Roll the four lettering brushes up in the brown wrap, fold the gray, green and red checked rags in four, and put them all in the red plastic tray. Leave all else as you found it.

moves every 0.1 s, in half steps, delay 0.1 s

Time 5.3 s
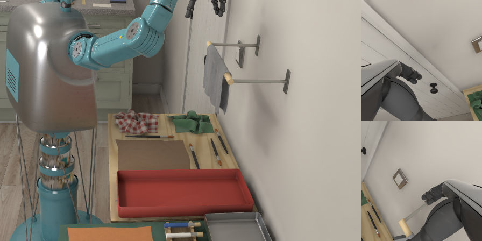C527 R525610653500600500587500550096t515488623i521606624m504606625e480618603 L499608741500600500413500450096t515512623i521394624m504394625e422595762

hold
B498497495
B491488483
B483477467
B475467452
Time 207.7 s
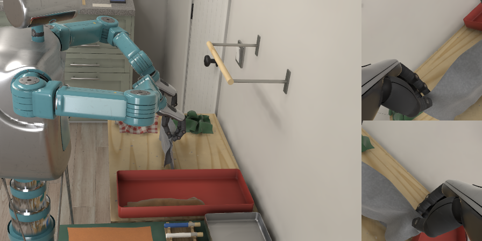C527 R506721639500600500599500515000t515541623i521555625m504554624e481656564 L499721687500600499401500486000t516461623i522446625m504447624e434661745

R472524495 L472526495
R470526494499500497500 L470524494499498497500
R468526493 L469526496
R469526496499500497500 L471526497501500498500
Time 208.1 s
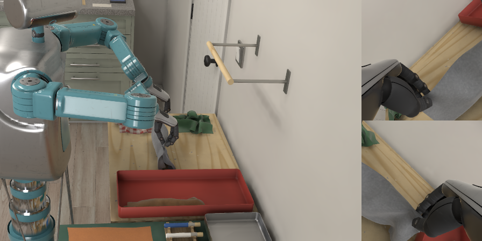C527 R499726638501600500599499515000t515541623i521555625m504554624e481659564 L492726687501600499401501485000t516461623i522446625m504447624e432663746

R470528494499500497500 L470526494502502497500
R472526495501500498500 L470528494501500496500
R469526496502500497500 L470526494
R469526496501500496500 L469526496499500497500
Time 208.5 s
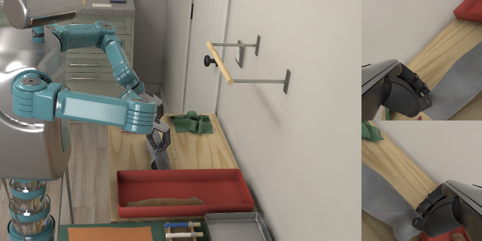C527 R493732637504600501599496515000t515541623i521555625m504554624e481664564 L486732685504600500401504485000t516460623i522446625m504447624e430667747

R470528494501500496500e498516511 L469528496501500496500
R471526497501500496500 L472528495501500496500
R471528497501500496500 L472528495501500496500
R470528494501500496500 L470528494502500494500e494516501
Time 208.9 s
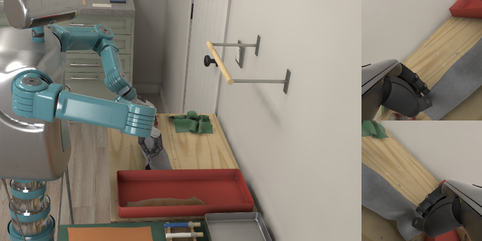C527 R487738637507600501599493515000t515541623i521555625m504554624e480668566 L480738685507600500401507485000t516460623i522446625m504447624e428672748

R470528494500500493500 L470528494502500494500
R472526495500500493500 L472526495502500494500
R473524497502500494500 L471526497502500494500
R473522497502500494500 L472522495502500494500
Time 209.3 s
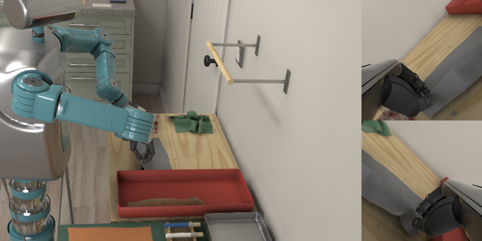C527 R481744635512599502598488515000t515541623i521555625m504554624e479673569 L474744684512599502402512485000t516460623i522446625m504447624e426677747

R473518497500500493500 L475518495500500493500
R475514495499500494500e494514516 L475514495
R476510496501500496500e496510514 L475512498501500496500
R478508497501500496500e495512511 L479508498502500494500
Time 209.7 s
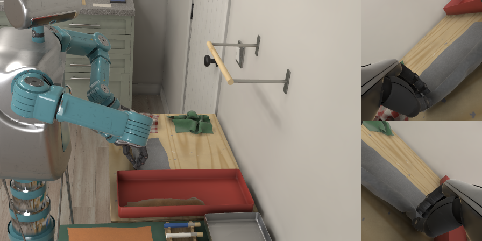C527 R475747635516599502598483515000t515541623i521555625m504554624e478677571 L468747683516599502402516485000t516460623i522446625m504447624e424680747

R482508498501500496500e495514511 L482506498502500494500
R485506497501500496500e496510509 L483506496
R487506498501500496500 L487506498499500497500
R491504499 L491502499
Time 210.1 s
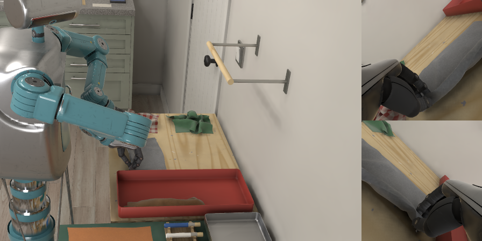C527 R472748634520598503597480515000t515541623i521555625m504554624e477680574 L465748682520598502403520486000t516460623i522446625m504447624e422683747

R496502499 L496502499501500498500
hold
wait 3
R498500499 L499500502
R499500497
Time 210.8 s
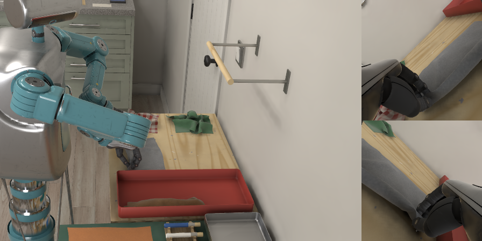C527 R471748634520598502597480515000t515541623i521555625m504554624e476680574 L464748682521598503403521486000t516460623i522446625m504447624e422683747

R501500496 L498500503
R501500496 L498500503
R498500496e498508492 L498500503
R499500494e496514488 L497500505
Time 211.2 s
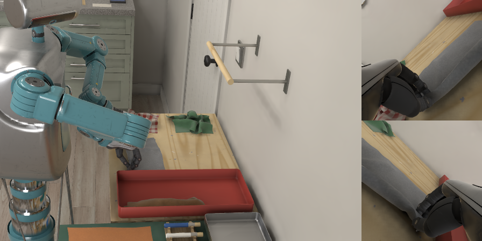C527 R471748633520598502597480515000t515541623i521555625m504554624e476681573 L464748683521598503403521486000t516460623i522446625m504447624e421683747

R499500494e496516485 L497500505
R499500494e496512488 L499500504
L499500504
R501500496 L498500503
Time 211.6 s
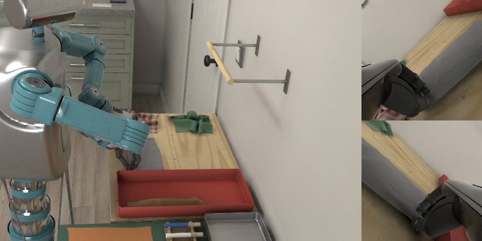C527 R471748632520598503597480515000t515541623i521554625m504554624e476683570 L463748684521598503403521486000t516460623i522446625m504447624e420683748

L498500503
R499500497
hold
hold
R499502497 L499502502
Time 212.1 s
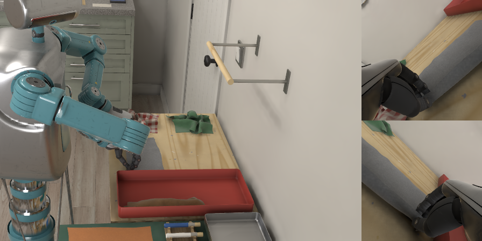C527 R471748632520598503597480515000t515541623i521554625m504554624e476683570 L463748684520598503403521486000t516460623i522446625m504447624e420683748

Re496496499 Le501492498
R501504498e491490499 Le501484496
Re488484499 L502502501e497480493
Re487480501 Le497480491
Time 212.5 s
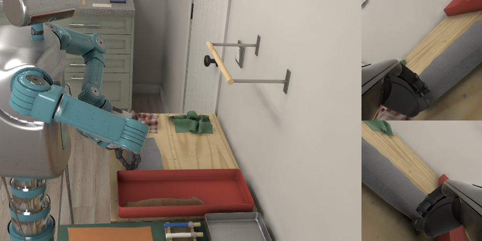C527 R471749632520598502597480515000t515541623i521554625m504554624e474681570 L463748684521598502403521486000t516460623i522446625m504447624e420680747

Re486478500 Le497478491
Re484478499 Le495476489
Re484478502 Le495474489
R498500499e484478502 L499502502e497476491
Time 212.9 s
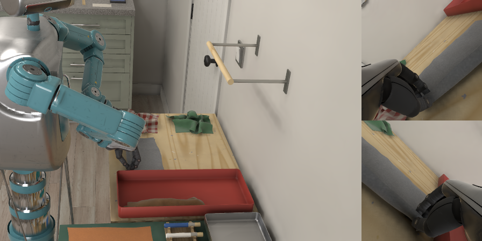C527 R471748632520598502597480515000t515541623i521554625m504554624e471676570 L463748684521598503403521486000t516460623i522446625m504447624e419675745

Re487482501 L499500502e497480491
Re489484502 Le497484493
R501500498e492488502 Le499488494
hold
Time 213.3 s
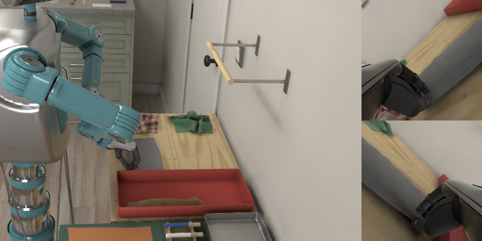C527 R471748632520598503597480515000t515541623i521554625m504554624e468672571 L463748684521598502403521486000t516460623i522446625m504447624e419671743

hold
hold
hold
hold
R500500500501500496500 L499500502499500497500
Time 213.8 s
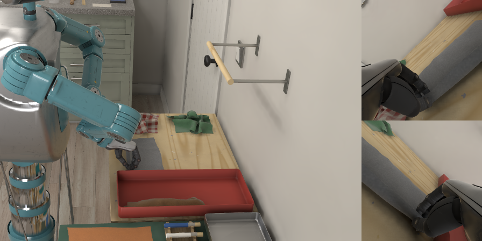C527 R471748632520598503597480515000t515541623i521554625m504554624e468672571 L463748684520598502403521486000t516460623i522446625m504447624e419671743

R498500499501500491500e491516496 L497500501500500493500
R497502498503500488500 L496500502503500488500
R495502497503500485500e483528496 L494500501504500483500
R494502498503500481500e478536497 L493502500503500481500
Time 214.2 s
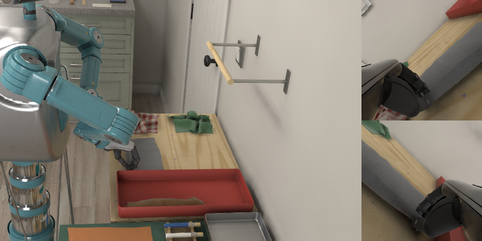C527 R470748632528596504595471515000t515541623i521554625m504554624e466677570 L463748684529596504405529486000t516460623i522446625m504447624e418674742

R491502499503502478500e473542497 L491502499503500478500
R489502498504500476500e469542496 L491504499504500476500
R491502499504500476500e470540494 L491504499504500476500
R492502497504500476500e467538495 L491502499503500478500
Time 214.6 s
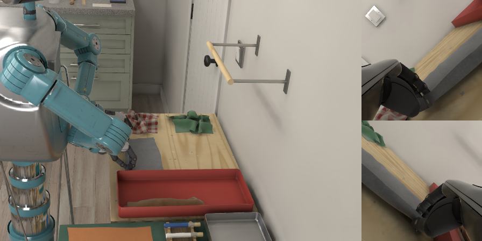C527 R469749632544590507589456513000t515541623i521554625m504554624e460685569 L462749684544589506412545487000t516460623i522446625m504447624e416679740

R492502497504500476500e469536496 L491502499505500479500
R492502497503500478500e472530498 L493502500505500479500
R494504498503500481500e476526500 L493502500503500481500e483524489
R496502499503500485500 L496502499502500487500
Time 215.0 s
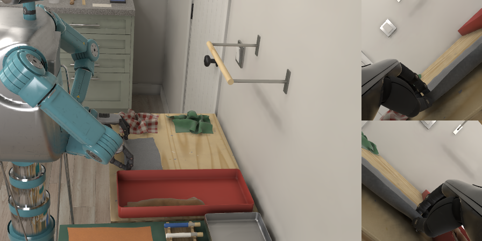C527 R468749632558581509580442512000t515541623i521554625m504553624e454692569 L460749684558581508420558488000t516460623i522446625m504447624e413684737

R496502499501500491500e485514497 L496502499501500491500e483514496
R498500499501500496500
hold
hold
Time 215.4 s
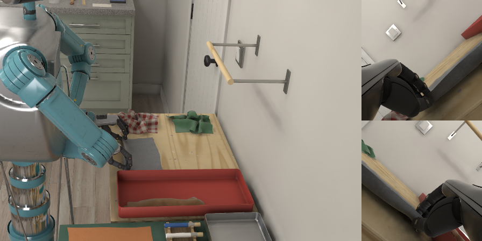C527 R468749632561579509578438512000t515541623i521554625m504553624e452694569 L460749684561579509422561489000t516460623i522446625m504447624e411685737

hold
R500500500501500503500t501513495i500490496m500497498 L500500500501500503500t501487495i498510496
R500500500500500507500t501505498i500496498m500501499e496504488 L498498499498500506500t500494498i498503498m501499500
R497500501498500511500t500496501i500503500m500505501e495506482 L498498499498498511500t499503501i499496500m500494501
R496498499498500513500t500493501i499506500m500507501 L498498499498498513500t499506501i500494500m500493501
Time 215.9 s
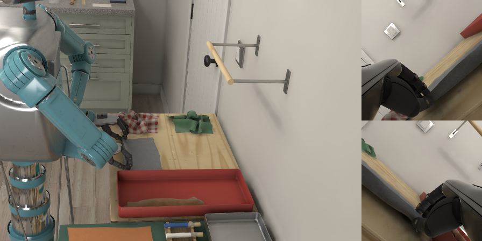C527 R467749632557581509581442512000t516540623i521555625m504555624e451694567 L460749683557582508419558488000t516460623i521445625m504445625e411685737

R496498502498500518500t499492502i500506501m500506502e496504478 L497498498499500516500t499508502i500494501m500494501
R496498502498500521500t500494501m500503501e491506474 L497498498497500519500t500505501
R494498501497500522500t500498500 L495498497497500522500i500499500m500499500
R494498501497500522500 L495498497496500524500
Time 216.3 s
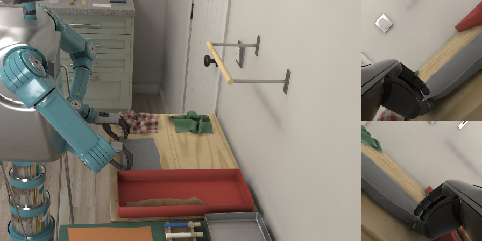C527 R466749632545589507588455513013t515533625i521561626m504560625e451694562 L458749683545589507412546487012t515467625i521439625m504439626e412681740

R494500501497500522500 L495500497496500524500
R493500503496500524500i500499500 L493500496496500524500
R493500503496500524500 L495500497497500522500
R494502501497500522500 L494502498497500522500
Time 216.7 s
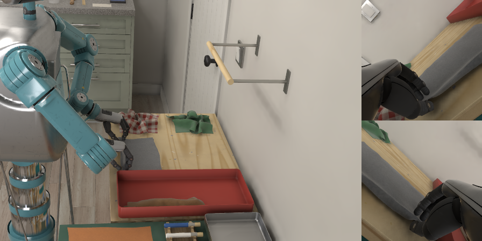C527 R464749632529596504595471514012t515533624i521560626m504560626e452693560 L457749682529596505405529486012t515467625i521440625m504440625e413678742

R494502501497500522500 L494502498497500522500
R494500501497500522500 L495500497495500521500e513480506
R494500501497500519500 L495502497497500519500
R496502499497500515500 L497502498497500515500
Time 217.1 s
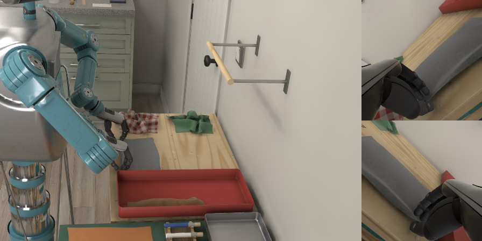C527 R462750632513599502598487514012t515533624i521560626m504560626e453692559 L455750681513599502402514485012t515467625i521440625m504440625e415675743

R497502501499500512500 L498500499498500511500
R497500501500500507500 L498500499499500509500
R498500499499500504500
R500500500
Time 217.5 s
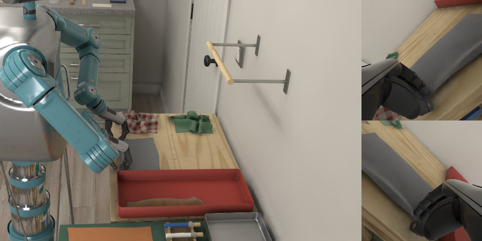C527 R461750632507600501599493514012t515533624i521560626m504560626e453692558 L454750681507600501401507485012t515467625i521440625m504440625e416674743

hold
hold
R500492500500498500500t500497501i500503500m500502500 L500492500499504502500t500502500i500498500m500498500
R503482499499494502500t500492501i500508500m500508500e514486497 L502482501499506504500t500508500i500492500m500492500
R504474501498492506500t500490500i500510500m500510500e521480495 L502474504499508504500t500510500i500490501m500490500
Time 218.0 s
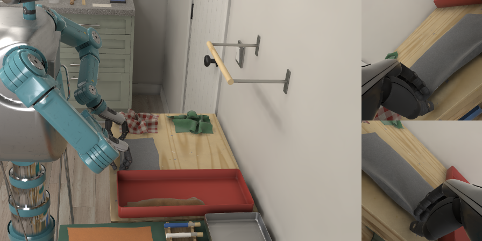C527 R461749632506600501599493515014t515532624i521561626m504561626e455690558 L454749681506600501401506487014t515468625i521439625m504439625e416672744

R506470502498490506500 L503468502498510506500
R508468503498488506500 L503468502500512507500i500496500
R511468502498484506500 L504470501501516506500m500499500
R515476503499478504500 L506478499499522504500
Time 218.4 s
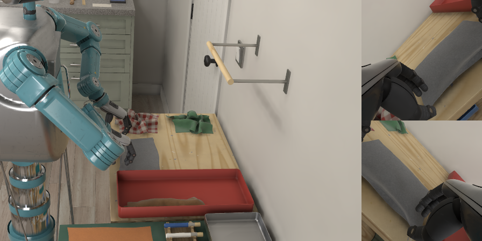C527 R462742632502600500597498524032t515524624i521570626m504570626e459686556 L454742682502600500400502495032t515476625i521430626m504430625e415666748

R520484506499474502500 L507486500499526502500
R524488507499472502500 L507490500500528500500e498470513
R526490508500470500500 L508492498500530500500
R526492508500468500500e519464482 L509494497500532500500
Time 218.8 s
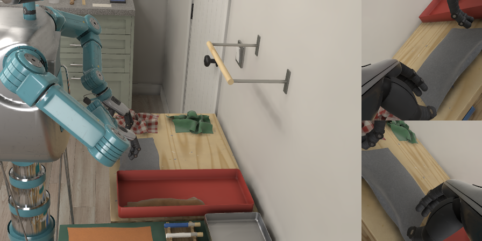C527 R467738634500600500591500542032t515523624i521570626m504570626e463680552 L456739681501600500401501515032t515477625i521430625m504429625e415660750

R527492506500468500500e519462482 L509494497500532500500
R529490507500468500500e517464482 L510494499500532500500
R529492507500468500500e514466486 L508494498499532502500
R526492508500468500500e515464488 L509494497499532502500
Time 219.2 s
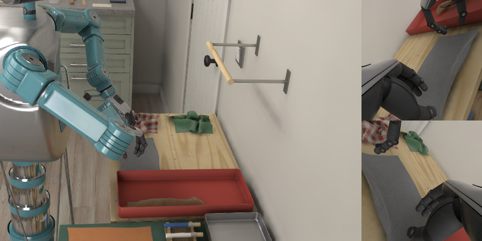C527 R473737635501600500578500563032t515523624i521570626m504570626e466672549 L458738681501600500408500538032t515477625i521430625m504429625e414655752

R526492508502468501500 L508494498500532500500
R527490506502468501500 L508494498500532500500
R526490508500468500500 L509494497500532500500
R526492508500468500500 L509494497500532500500
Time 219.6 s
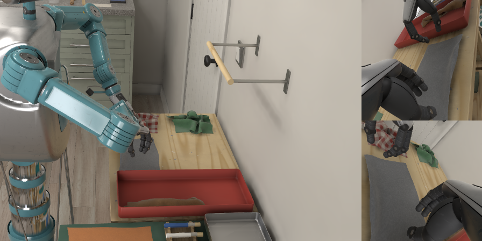C527 R479735637501600500560500580032t515523624i521570626m504570626e469664547 L460736680500600500420500559032t515477625i521430625m504429625e417649752

R526492508499468502500 L508494498500532500500e518474495
R526490508499470502500 L508494498500530500500e516480494
R524490507500472500500 L509494497500528500500e520478492
R521492505500476500500 L508496498500524500500e524474490
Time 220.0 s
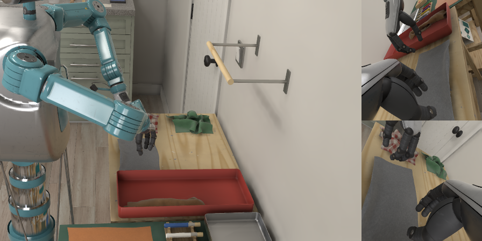C527 R484733639500600499540500592032t515523624i521570626m504570626e473655550 L462735680501600500436500576032t515477625i521430625m504429625e421644751

R518494505500478500500 L506496499500522500500e526472486
R516496506500482500500 L504496498501518503500e523476487
R514496504500486500500 L506496499502514501500
R511498502500488500500 L503498499500512500500
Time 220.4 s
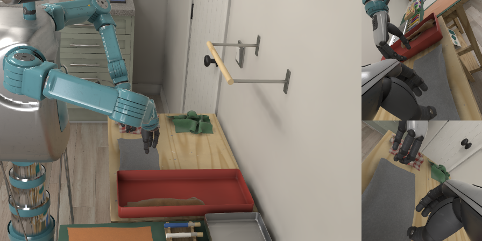C527 R488732640501600500525500597032t515523624i521570626m504570626e475649554 L463734679500600500448500585032t515477625i521430625m504429625e426639748

R509498501500490500500e505478513 L503498499500510500500
R504498501
hold
hold
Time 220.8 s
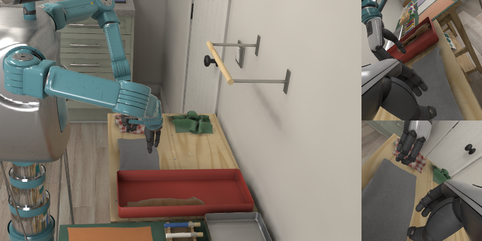C527 R490731640501600500520500598032t515523624i521570626m504570626e476646556 L464734679500600500453500588032t515477625i521430625m504429625e428636746

R498502506500498500500t500499500i500501500m500501500 L500502493500502500500t500501500i500499500m500499500e500508500
R499506512500494500500 L500506486500506500500e505514496
R498512521500490500500 L502510479500508500500e514512490
R498516528502486501500 L502512472500510500500e520514485
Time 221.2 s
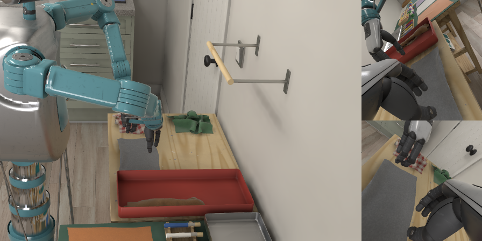C527 R489732642501600500517500599033t515523624i521571626m504571626e476646559 L464735677500600500455500589033t515477625i521429625m504429625e430638745

R499518533500484500500 L502514465500514500500e527514477
R500520539500480500500 L502516461500518500500e535512470
R499522540500478500500 L503516456500518500500e538510465
R499522540500478500500 L504516455500518500500e536512464
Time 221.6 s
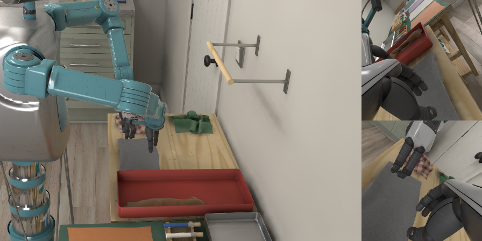C527 R489736650500600500503500600034t515523624i521571626m504571626e475653567 L464738670500600500466500594034t515478625i521429625m504429625e437641739

R498522542500480500500 L505518457500516500500e535510463
R498524539500480500500 L502520461498516499500e531514461
R498526535501482498500 L502524468498514499500e524518468
R500530529501486498500 L502528475500510500500e515526478
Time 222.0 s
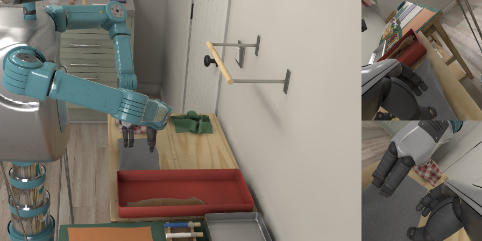C527 R489741658500600500488500599034t515523624i521571626m504571626e472663576 L465742660500600500478500597034t515478625i521429625m504429625e444644731

R500532517500492500500 L500530486500506500500e501538491
R502530508500496500500 L500528493e492540502
R498526503 L499524497500502500500e491534503
R499520502 L500516500e493522503
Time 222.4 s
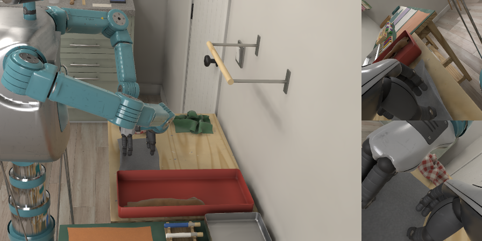C527 R489748662499600500482500598034t515523624i521571626m504571626e469669581 L465748657500600500482500598034t515478625i521429625m504429625e443652730

R502510501501500498500 L500508500e496510502
Le497506501
hold
hold
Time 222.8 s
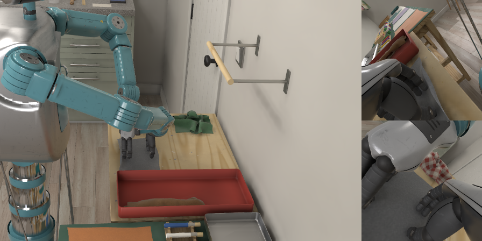C527 R489750662500600500482500598034t515523624i521571626m504571626e468670582 L465750657500600500482500598034t515478625i521429625m504429625e443653730

hold
R501502498 L500502500
R501504498 L500504500
R500506500 L500506500
R499506502 L500506500
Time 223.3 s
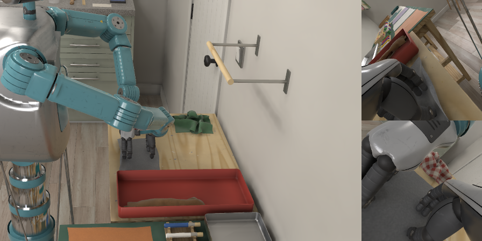C527 R489751662500600500482500598034t515523624i521571626m504571626e468670582 L465750657500600500482500598034t515478625i521429625m504429625e443654730

R500508500
hold
L500504500
L500506500
Ri500501500m500501500
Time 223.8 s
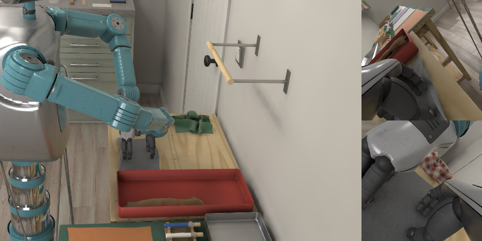C527 R489751662500600500482500598034t515522624i521571625m504571625e467670582 L465751657500600500482500598034t515478625i521429625m504429625e443654729

hold
Ri499502500 Li500499501
Rt500501501 Lt501500500
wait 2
R498506499t500505500i501496500m500496500 Lt500494500i500506500m500505500
Rt500507499i501495500
Rm500496500 Li500506500m500505500
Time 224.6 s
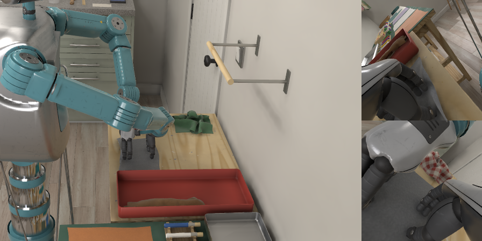C527 R489751662500600500482500598032t515523625i521570625m504570625e468670582 L465751657501600499482501598030t515476625i521431626m504431625e443654730

R500506500t500507499i500495500m500496500 Lt500495500i500507500m500505500
Ri500495500m500496500 L499506504t500495500i500507500m500505500
Ri500495500m500496500 Lt500495500i500507499m500505500
Rt500503500i500495500m500496500 Lt500495500i500508499m500505500
